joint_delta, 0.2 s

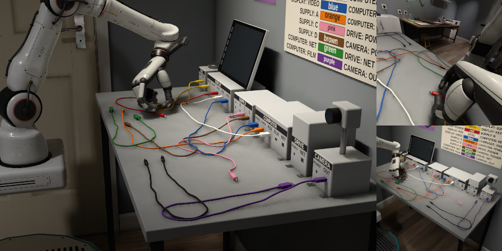R joints -19 20 96 -67 123 143, 514 7 818, 19 -37 -91, -90 -44 -1, 8, tips 24 46 155, 25 87 157, 9 62 106, -14 57 93, -31 55 85. Torso joints 289. Base. Camera 182 -1694 1327, 23 92 -31, 97 -25 -1

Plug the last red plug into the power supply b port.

R507507512522467527499t500500500i500500500m500500500r500500500l500500500 B500500500
